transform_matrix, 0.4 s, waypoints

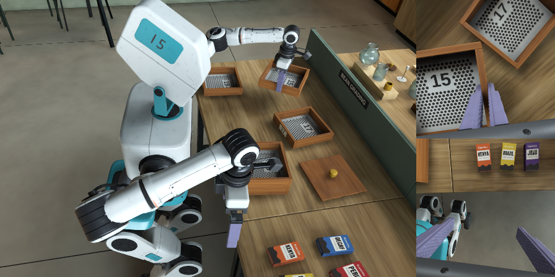R 249 -363 282, 0 0 -100, 0 -100 0, 128. L 535 410 124, 0 0 -100, -44 -90 0, 11. Base. Camera 158 -830 1029, 4 71 -70, 100 -2 4
right matrix: 1.000 0.001 -0.001 0.249 0.001 -1.000 -0.001 -0.363 -0.001 0.001 -1.000 0.282; gripper: 0.128
left matrix: 0.898 -0.440 -0.002 0.535 -0.440 -0.898 -0.003 0.410 0.000 0.003 -1.000 0.124; gripper: 0.011
base: 0.000 0.000 0.000

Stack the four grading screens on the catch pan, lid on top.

right matrix: 1.000 0.001 0.000 0.249 0.001 -1.000 0.000 -0.363 0.000 0.000 -1.000 0.282
left matrix: 0.936 -0.352 -0.004 0.511 -0.352 -0.936 -0.005 0.313 -0.002 0.006 -1.000 0.135; gripper: 0.000
